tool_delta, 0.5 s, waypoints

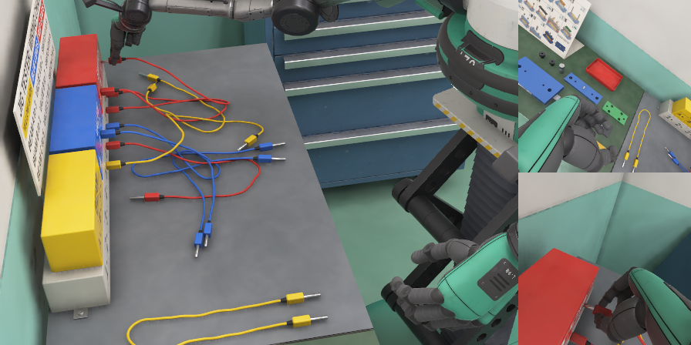R -366 823 1476, -33 94 -5, -17 -1 98, 2, tips 14 34 123, 16 58 125, 7 45 63, -10 42 56, -22 41 51. L 157 620 582, -47 57 68, 57 -40 72, 25, tips 15 -26 124, 21 -67 126, 4 -67 125, -12 -68 122, -27 -69 109. Base. Camera 939, -2 62 78, 100 3 0

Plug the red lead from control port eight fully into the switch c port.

R507499503500500500498t503514495i503486495m500500500r499500500l501499501 L500499501500500500501m500500500r500500500l500500500 B500500500
